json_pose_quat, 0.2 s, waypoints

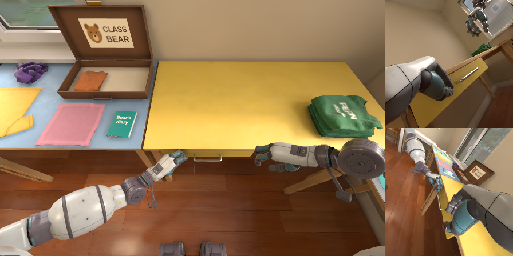R 394 -273 836, 9 15 -98, 46 87 18, 30, tips 21 33 153, 30 83 154, 6 83 155. L 476 47 678, 55 -58 -61, -41 45 -79, 0, tips 21 -50 153, 30 -65 155, 6 -60 153. Base. Head 0 58. Camera 190 0 1411, 53 0 -85, 0 -100 0
{"right": {"position": [0.394, -0.273, 0.836], "rotation": [0.023, 0.242, 0.966, 0.085], "gripper": 0.030, "thumb": [0.021, 0.033, 0.153], "index": [0.030, 0.083, 0.154], "middle": [0.006, 0.083, 0.155]}, "left": {"position": [0.476, 0.047, 0.678], "rotation": [0.167, -0.326, 0.835, -0.410], "gripper": 0.000, "thumb": [0.021, -0.050, 0.153], "index": [0.030, -0.065, 0.155], "middle": [0.006, -0.060, 0.153]}, "base": [0.000, 0.000, 0.000], "head": [0.002, 1.012]}

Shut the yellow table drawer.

{"right": {"rotation": [0.022, 0.242, 0.966, 0.087], "thumb": [0.021, 0.032, 0.154], "index": [0.030, 0.084, 0.155], "middle": [0.006, 0.084, 0.155]}, "left": {"position": [0.470, 0.051, 0.679], "rotation": [0.161, -0.331, 0.835, -0.408], "thumb": [0.021, -0.053, 0.152], "index": [0.030, -0.062, 0.154], "middle": [0.005, -0.063, 0.154]}}
